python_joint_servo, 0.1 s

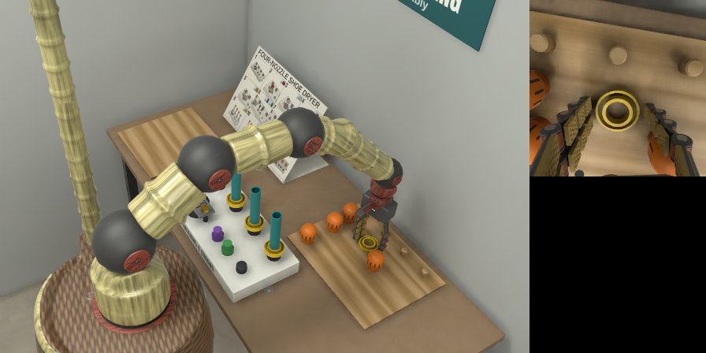R joints -15 57 25 53 0 45 -10, 744 192 785, -1 0 -100, 42 -91 -1, 69. Torso joints 295. Base. Camera 27 -809 2144, 25 68 -69, 95 -31 4
arm.servo_j([-0.260, 1.002, 0.441, 0.921, 0.006, 0.781, -0.181])
arm.gripper.move(0.069)
torso.move(0.295)
base.move(0.000, 0.000, 0.000)

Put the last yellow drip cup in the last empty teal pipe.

arm.servo_j([-0.260, 1.002, 0.442, 0.921, 0.007, 0.777, -0.182])
arm.gripper.move(0.054)
